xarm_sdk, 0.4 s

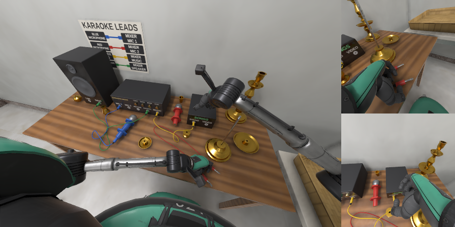R 492 -9 238, 15 47 -87, 89 -45 -10, 18, tips 17 24 106, 17 71 107, 6 43 74, -10 40 66, -22 39 60. L 268 -91 18, -26 -35 -90, -81 59 0, 18, tips 16 -24 106, 17 -70 107, 7 -43 75, -10 -40 66, -22 -39 60. Base. Head 14 45. Camera 102 20 596, 65 17 -74, 24 -97 -1
right.set_servo_cartesian([492.1, -8.7, 237.8, -173.6, -29.1, 59.8])
right.set_gripper_position(158)
right.move_thumb(16.9, 24.1, 106.0)
right.move_index(17.1, 70.6, 107.1)
right.move_middle(5.7, 43.3, 74.0)
right.move_ring(-9.9, 39.8, 65.9)
right.move_little(-21.7, 38.6, 59.8)
left.set_servo_cartesian([267.8, -91.3, 18.1, -179.9, -25.8, -126.2])
left.set_gripper_position(155)
left.move_thumb(16.4, -24.1, 106.0)
left.move_index(17.1, -70.0, 107.4)
left.move_middle(6.6, -43.3, 74.6)
left.move_ring(-9.7, -40.1, 66.4)
left.move_little(-21.5, -39.0, 60.0)
base.move(0.0, 0.0, 0.0)
head.move(14.0, 45.0)

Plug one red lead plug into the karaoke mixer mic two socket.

right.set_servo_cartesian([492.0, -8.8, 237.9, -173.6, -29.1, 59.8])
right.set_gripper_position(159)
right.move_thumb(16.9, 24.0, 106.0)
right.move_index(16.7, 71.4, 107.5)
right.move_middle(5.7, 43.3, 73.9)
right.move_little(-21.5, 38.7, 59.9)
left.set_servo_cartesian([268.4, -90.3, 6.0, -179.9, -26.0, -126.9])
left.set_gripper_position(157)
left.move_thumb(16.5, -23.7, 106.2)
left.move_index(17.0, -69.4, 107.3)
left.move_middle(6.6, -43.3, 74.7)
left.move_ring(-9.8, -40.0, 66.5)
left.move_little(-21.4, -39.0, 60.1)
